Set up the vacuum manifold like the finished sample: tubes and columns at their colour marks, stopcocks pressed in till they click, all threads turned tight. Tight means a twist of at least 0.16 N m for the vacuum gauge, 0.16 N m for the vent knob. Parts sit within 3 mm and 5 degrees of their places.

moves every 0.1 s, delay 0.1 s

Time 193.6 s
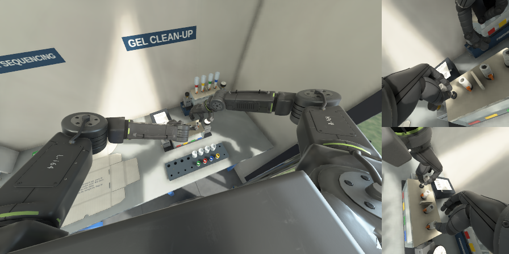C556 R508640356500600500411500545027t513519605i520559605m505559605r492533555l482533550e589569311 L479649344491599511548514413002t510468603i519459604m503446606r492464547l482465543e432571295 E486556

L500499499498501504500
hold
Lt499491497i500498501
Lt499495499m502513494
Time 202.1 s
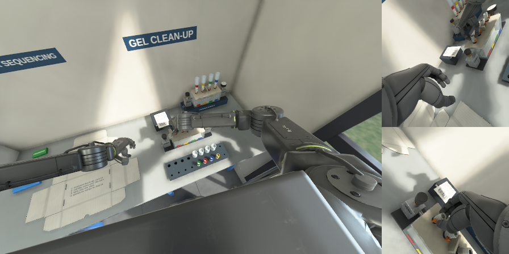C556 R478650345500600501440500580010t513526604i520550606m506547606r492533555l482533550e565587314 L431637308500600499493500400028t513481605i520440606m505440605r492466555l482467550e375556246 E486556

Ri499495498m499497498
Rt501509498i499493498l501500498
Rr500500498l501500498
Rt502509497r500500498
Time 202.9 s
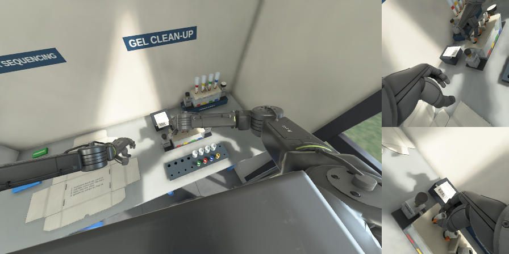C556 R478650345500600500440500580007t512528604i520550606m505547605r492533550l483533545e565587314 L431637308500600500493500400028t513481605i520440606m505440605r492466555l482467550e375556247 E486556

R501499499500485500500t503517494m500494497
R501499499500482501500
R501499500500484501500t503517494i497488495m500493497r499501499l500501499
hold
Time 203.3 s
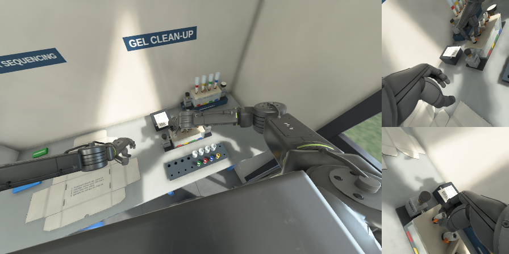C556 R478650345500600501426500567006t512529604i521550606m505547605r492534548l482534543e567583315 L431637308500600500493500400028t513481605i520440606m505440605r492466555l482467550e375556246 E486556

R501499499500496500500t503518493
Ri497488495r500501499
Rt503519493i497487495
Rr500501499
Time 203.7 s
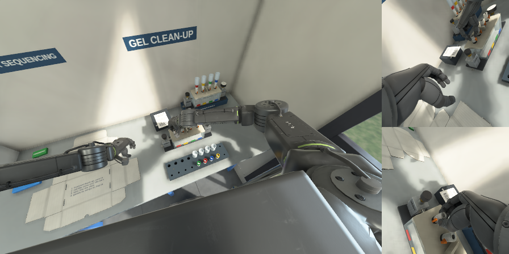C556 R478650345500600501423500564006t512529604i520550606m505546605r492535547l482535543e567583316 L431637308500600500493500400028t513481605i520440606m505440605r492466555l482467550e375556246 E486556

Rt503516494i498488495m500496498
Rt503514495
hold
R500500498i497488496
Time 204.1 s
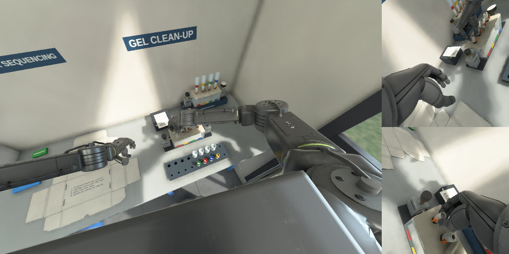C556 R478650345500600501423500564006t512529604i521549605m505546604r492536547l482535543e567583316 L431637308500600500493500400028t513481605i520440606m505440605r492466555l482467550e375556246 E486556

hold
hold
hold
R500500499500495500500t504516495i497488495
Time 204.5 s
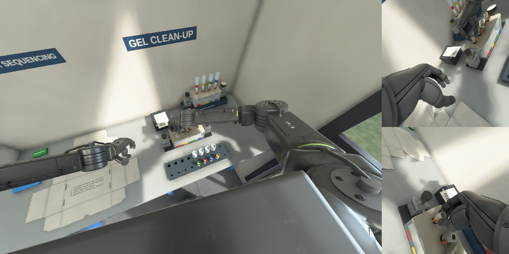C556 R478650345500600501423500564006t512529604i521549606m505546604r492536547l482535543e567583316 L431637308500600500493500400028t513481605i520440606m505440605r492466555l482467550e375556246 E486556

R500501499500491500500t504518493i496486494
R500502499500492500500t504520492i496485494m500495498
R500504498t504522491
R500505498
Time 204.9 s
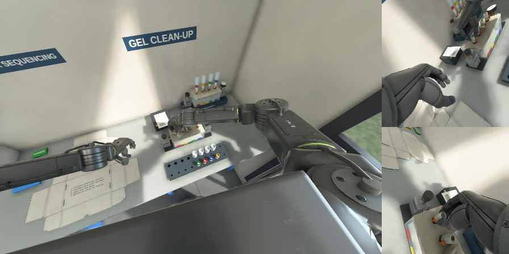C556 R478650345500600501418499558006t513529604i520549606m505545604r492536547l482535543e567582316 L431637308500600500493500400028t513481605i520440606m505440605r492466555l482467550e375556246 E486556

R500506498
R501506498 L500500500
hold
hold
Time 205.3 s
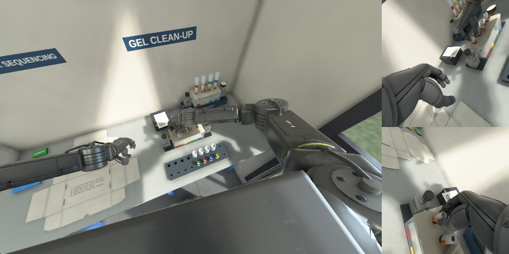C556 R478650345500600501418499557005t513529604i520549606m505545604r492536547l482535543e567582317 L431637309500600500493500400028t513481605i520440606m505440605r492466555l482467550e375556247 E486556

R500506498499495500500
R500506498499490500500
R500507498499487499500
R501507498500487499500
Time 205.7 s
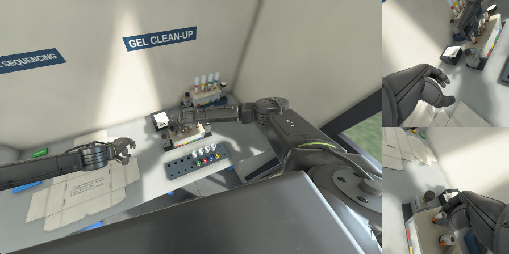C556 R478650345499600501414499551005t513529604i520549606m505545604r492536547l482535543e566581317 L431637309500600500493500400028t513481605i520440606m505440605r492466555l482467550e375556247 E486556

R501507498500490499500
Ri498484493m500497499
Rt502521491i498488495m499493496
hold
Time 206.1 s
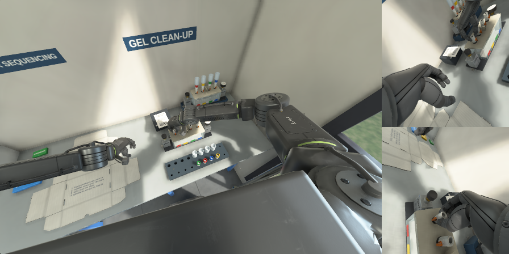C556 R478651345500600501409499542005t512529604i522548605m505545604r492536547l482535543e566578319 L431637309500600500493500400028t513481605i520440606m505440605r492466555l482467550e375556247 E486556

hold
hold
R501508499499499500500
R501510499499498500500
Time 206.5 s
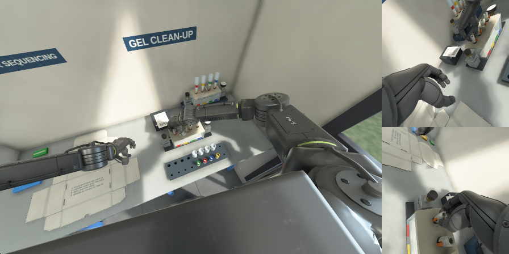C556 R478651345500600501409499542004t511530604i520550605m504544603r492536547l482535543e566578319 L431637309500600500493500400028t513481605i520440606m505440605r492466555l482467550e375556247 E486556

hold
hold
R501509498500500499500
hold
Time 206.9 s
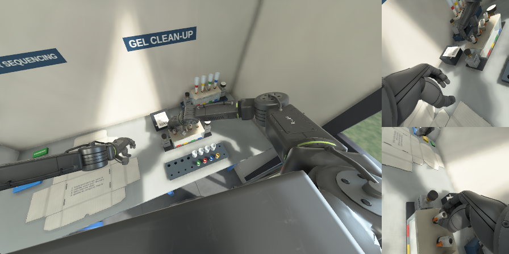C556 R477651346499600501408499540004t511530603i520550605m504543603r492536547l482535543e565578319 L431637309500600500493500400028t513481605i520440606m505440605r492466555l482467550e375557248 E486556

hold
hold
R501510498499503499500
R501510498499506499500
R501510498499507499500
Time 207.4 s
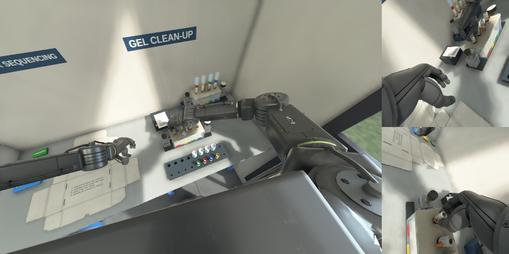C556 R477651346499600501409499542004t511530603i520550605m504543603r492536547l482535543e565578319 L431637309500600500493500400028t513481605i520440606m505440605r492466555l482467550e375556248 E486556

R501510498500508499500
hold
hold
hold
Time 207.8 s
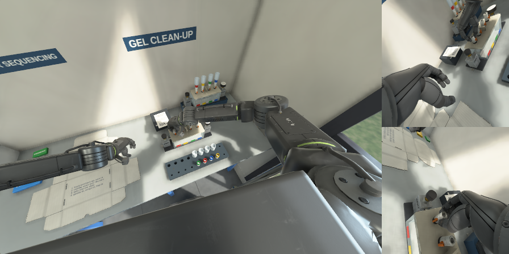C556 R477651346500600501412499548004t511529603i520549605m504543602r492536547l482535543e566580318 L431637309500600500493500400028t513481605i520440606m505440605r492466555l482467550e375556248 E486556

hold
R501510499499503500500
R501510499499505500500
R501510498499506500500
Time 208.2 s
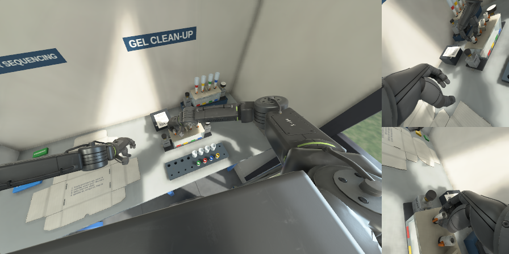C556 R477651346500600501413499549004t511529603i520549605m504543602r492536547l482535543e566580318 L431637309500600500493500400028t513481605i520440606m505440605r492466555l482467550e375556248 E486556

R501510498500506499500
hold
hold
R501510498499501500500
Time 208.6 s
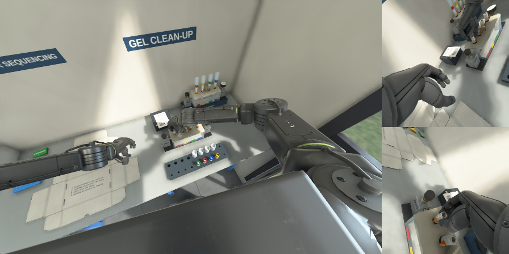C556 R477651346500600501416499554004t511529603i520549605m504543602r492536547l482535543e566582317 L431637309500600500493500400028t513481605i520440606m505440605r492466555l482467550e375556248 E486556

hold
hold
hold
R501510498499502499500
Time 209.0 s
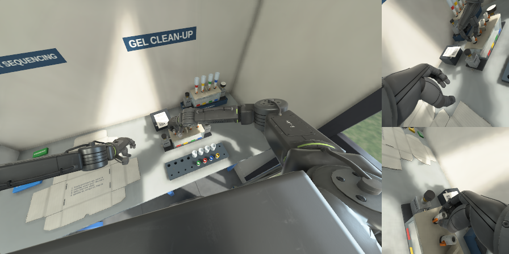C556 R477651346499600501416499555004t511529603i520549605m504543602r492536547l482535543e566582317 L431637309500600500493500400028t513481605i520440606m505440605r492466555l482467550e375556248 E486556

hold
R501510498500503499500e497504499
R501510498500503499500
hold
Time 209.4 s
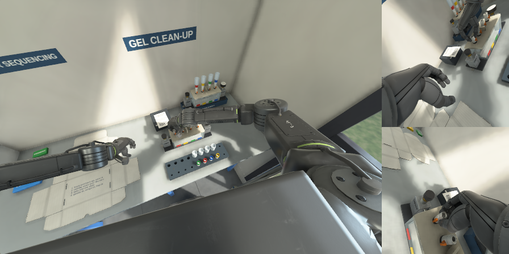C556 R477651346499600501418499557004t511529603i520549605m504543602r492536547l482535543e566582317 L431637309500600500493500400028t513481605i520440606m505440605r492466555l482467550e375556248 E486556

hold
hold
R502510498499502500500
R502510498499504500500
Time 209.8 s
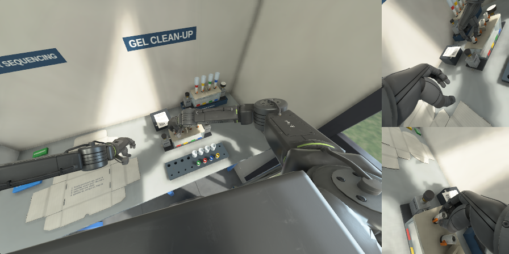C556 R477651346500600501419499558004t511529603i520549605m504543602r492536547l482535543e566582317 L431637309500600500493500400028t513481605i520440606m505440605r492466555l482467550e375556248 E486556

R503510498499505500500
R503510498500504499500
R503510498500503499500
R502510498
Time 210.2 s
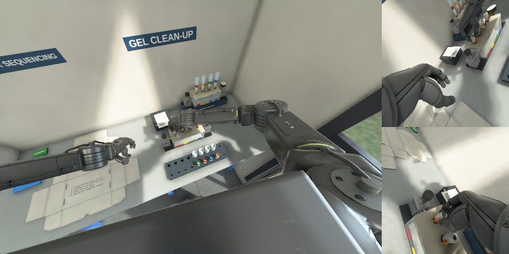C556 R478651346499600501421499561004t511530603i520550605m504543602r492536547l482535543e566583317 L431637309500600500493500400028t513481605i520440606m505440605r492466555l482467550e375556248 E486556

hold
hold
R501511499
R502512499499501499500
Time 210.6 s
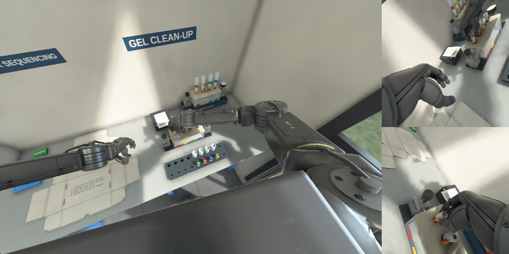C556 R478651345499600501422499562003t510530603i520550606m504542602r492536547l482535543e566583316 L431637309500600500493500400028t513481605i520440606m505440605r492466555l482467550e375556248 E486556

R502512499499502499500
R501511499
R501507497t507516494i498486495m500498500
L501499499501500500500
